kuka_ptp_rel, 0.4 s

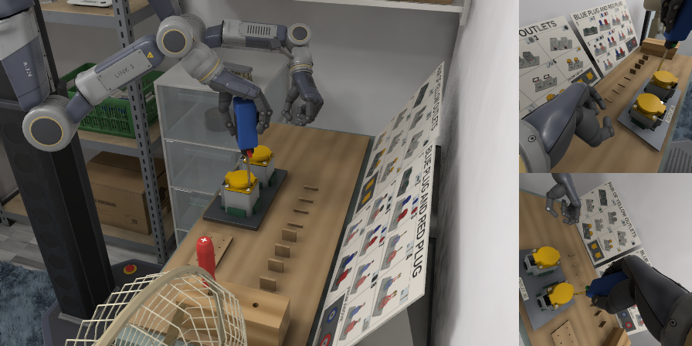R joints -6 15 -20 103 2 -77 -10, 486 -39 253, 14 -12 -98, 83 56 5, 37, tips 22 21 125, 20 72 126, 3 73 125, -13 72 121, -28 67 109. L joints 30 31 -18 55 56 -81 -45, 522 206 143, -27 -42 -87, -84 54 0, 6, tips 18 -32 107, 18 -62 108, 6 -44 74, -10 -40 66, -22 -39 59. Torso joints 767. Base. Camera 817 -887 743, -28 78 -55, 95 33 -1

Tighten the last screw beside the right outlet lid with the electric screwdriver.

R: PTP_REL {A1 0.51, A2 0.13, A3 0.15, A4 -0.08, A5 1.58, A6 0.04, A7 -2.14}
R: GRIP(22.4)
R: SET_thumb({thumb_x -3.7, thumb_y -4.2, thumb_z 2.0})
R: SET_index({index_x 0.0, index_y 2.3, index_z 1.1})
R: SET_ring({ring_x -0.1, ring_y -1.0, ring_z 0.1})
